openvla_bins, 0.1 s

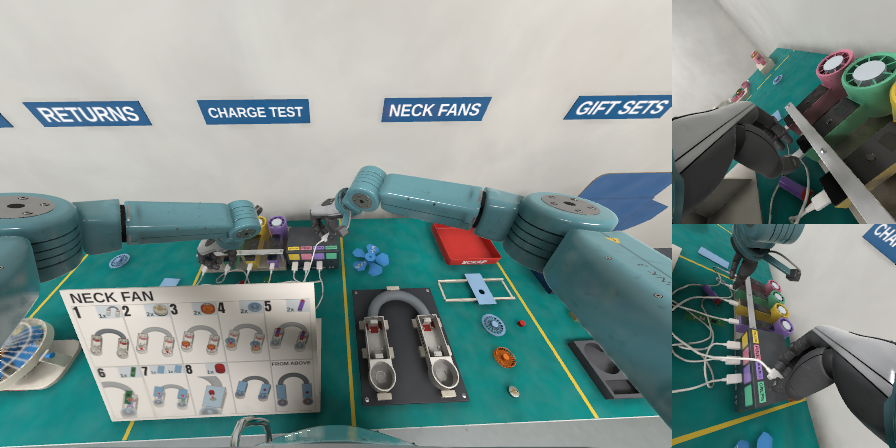R -29 29 613, 0 69 72, -78 -45 43, 11, tips 16 31 125, 22 58 125, 5 56 125. L -317 111 637, -5 69 72, 100 4 3, 21, tips 15 -29 124, 21 -64 125, 4 -65 125. Base. Head 0 46. Camera 607, 0 -70 -72

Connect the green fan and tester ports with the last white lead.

129 129 128 128 127 127 0 128 128 128 128 128 128 128 128 128 126 118 117 130 133 135 57 128 128 128 128 128 128 128 128 128 128 128 128 128 128
